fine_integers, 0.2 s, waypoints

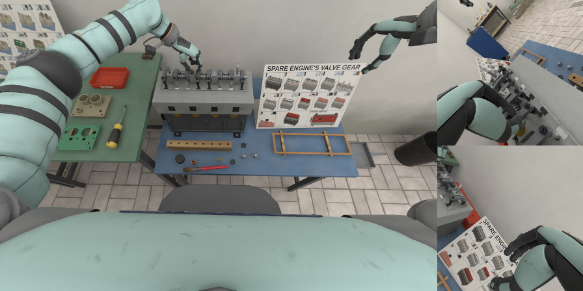R 427 -331 1168, 0 0 -100, 98 21 0, 36, tips 12 15 104, 18 64 106, 3 63 105. L 571 103 1011, 1 -1 -100, -1 100 -1, 0, tips 20 -34 102, 13 -56 105, 5 -36 59. Base. Head 1 63. Camera 75 -2 1444, 42 1 -91, 2 -100 0
42685,-33097,116766,-19791,-24368,-32,3569,1247,1524,10433,1786,6376,10559,322,6331,10539,57079,10261,101145,-160,31306,-102,0,1969,-3359,10163,1302,-5580,10514,502,-3630,5928,0,0,0,214,10987

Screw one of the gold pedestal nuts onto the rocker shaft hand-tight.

42834,-32957,116746,-19793,-24373,-7,3557,1260,1571,10434,1781,6296,10553,320,6254,10531,57271,10609,100874,-185,31359,-40,2085,897,-1260,10459,1278,-5714,10522,481,-3609,6158,-25,-2,5,215,10985
